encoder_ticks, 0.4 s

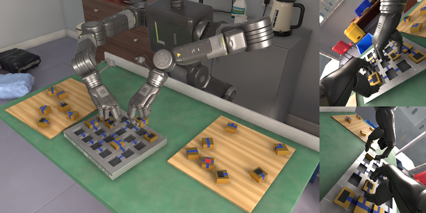R joints 98 -3 -87 50 111 -62 -42, 574 147 55, 0 0 -100, 3 100 0, 40, tips 15 18 124, 24 73 126, 7 73 125, -10 43 56, -22 42 51. L joints -40 126 44 118 69 -51 69, 520 251 82, 0 0 -100, -100 3 0, 31, tips 15 -23 124, 24 -69 125, 6 -69 125, -10 -43 56, -22 -42 51. Torso joints 183. Base. Camera 1071 874 704, -59 -57 -57, -69 72 0
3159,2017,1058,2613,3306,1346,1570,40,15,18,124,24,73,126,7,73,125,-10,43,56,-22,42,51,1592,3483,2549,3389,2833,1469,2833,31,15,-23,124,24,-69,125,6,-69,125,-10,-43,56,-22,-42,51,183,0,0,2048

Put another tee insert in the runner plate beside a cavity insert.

3223,2157,1025,2728,3290,1378,1731,38,15,20,124,23,73,126,7,73,125,-10,41,63,-22,40,57,1576,3550,2575,3396,2826,1454,2911,16,17,-45,118,23,-58,122,6,-59,121,-11,-43,56,-21,-41,51,182,0,0,2048
